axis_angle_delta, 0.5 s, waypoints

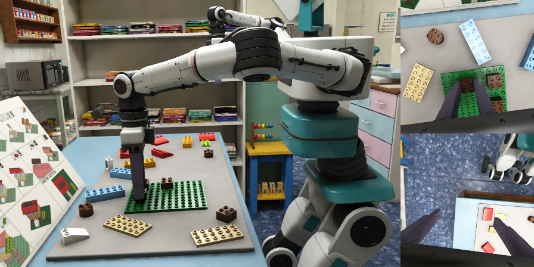R 341 -377 1080, 0 0 -100, 0 100 0, 128. L 549 296 881, 0 -1 -100, 10 -100 0, 31. Base. Camera 369 1077 1222, 3 -97 -25, -100 -3 -3

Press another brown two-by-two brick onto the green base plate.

right position: 0.0 0.0 0.0
left position: 0.0 -0.1 -1.1; rotation: 0.27 -0.36 0.89 0.4; gripper: 0.0
base: 0.0 0.0 0.0
